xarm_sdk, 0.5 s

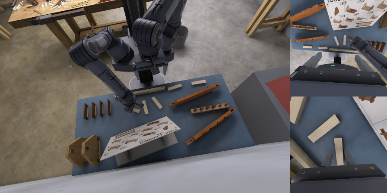R 437 -136 38, 0 0 -100, 90 -44 0, 38. L 445 22 442, 0 0 -100, 0 -100 0, 110. Base. Camera 786 -4 947, -43 -3 -90, 15 98 -10
right.set_servo_cartesian([436.9, -135.5, 37.9, -179.9, 0.0, 64.1])
right.set_gripper_position(293)
left.set_servo_cartesian([445.1, 22.5, 441.9, -179.9, 0.1, 0.0])
left.set_gripper_position(850)
base.move(0.0, 0.0, 0.0)

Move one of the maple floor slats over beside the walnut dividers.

right.set_servo_cartesian([437.4, -135.1, 15.9, -179.9, -0.1, 64.2])
left.set_servo_cartesian([445.2, 22.7, 441.9, -180.0, 0.0, 0.0])
base.move(-0.2, 0.1, 0.0)
